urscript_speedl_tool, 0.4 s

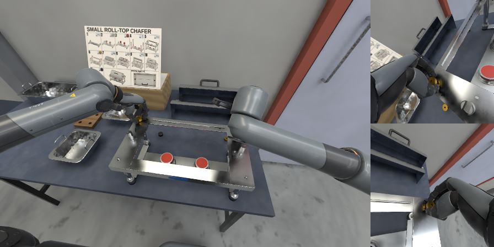R 211 410 381, 1 100 2, 62 -2 78, 16, tips 16 30 124, 25 62 125, 6 63 125, -14 43 56. L -191 415 439, -2 100 -2, -61 -3 -79, 21, tips 18 -28 122, 25 -64 123, 6 -67 124, -14 -43 57. Base. Camera 603, 0 71 70, 100 0 0

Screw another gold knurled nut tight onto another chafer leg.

speedl(in_tool([0.000, 0.000, 0.000, 0.00, 0.00, 0.00]), a=5) # right
rq_move(253) # right
set_thumb([0.000, 0.000, 0.000]) # right
set_index([0.000, 0.000, 0.000]) # right
set_middle([0.000, 0.000, 0.000]) # right
set_ring([0.000, 0.000, 0.000]) # right
speedl(in_tool([0.004, -0.003, -0.002, 0.02, 0.02, -0.81]), a=5) # left
rq_move(250) # left
set_thumb([0.004, -0.055, -0.019]) # left
set_index([-0.002, 0.027, -0.007]) # left
set_middle([0.000, 0.031, -0.009]) # left
set_ring([0.001, 0.005, 0.013]) # left
set_base([0.000, 0.000, 0.000])
